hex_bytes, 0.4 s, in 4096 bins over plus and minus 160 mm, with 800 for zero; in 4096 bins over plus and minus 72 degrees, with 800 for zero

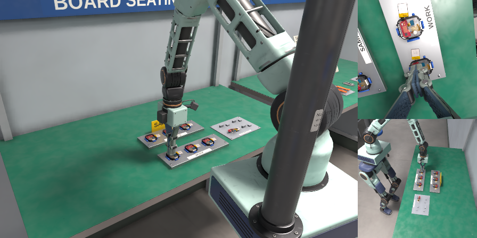R -12 577 874, 0 100 0, 59 0 -81, 0. Base. Camera 1413, 1 46 89, 100 -3 0

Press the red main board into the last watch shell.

7FF7FE6FF800800800FFF800800800
